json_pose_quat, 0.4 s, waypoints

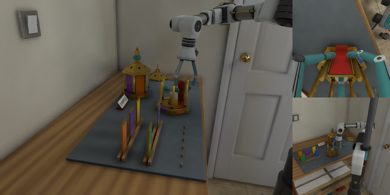R 328 -450 85, 9 1 -100, 15 99 3, 31, tips 0 -22 199, 19 10 200, -19 11 200. Base. Camera 915 326 441, -42 -82 -38, -89 45 2
{"arm": {"position": [0.328, -0.450, 0.085], "rotation": [0.046, 0.076, 0.996, 0.011], "gripper": 0.031, "thumb": [0.000, -0.022, 0.199], "index": [0.019, 0.010, 0.200], "middle": [-0.019, 0.011, 0.200]}, "base": [0.000, 0.000, 0.000]}

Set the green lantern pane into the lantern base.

{"arm": {"position": [0.328, -0.450, 0.093], "gripper": 0.033, "thumb": [0.000, -0.023, 0.199], "index": [0.020, 0.011, 0.200], "middle": [-0.020, 0.011, 0.200]}, "base": [0.000, 0.000, 0.001]}
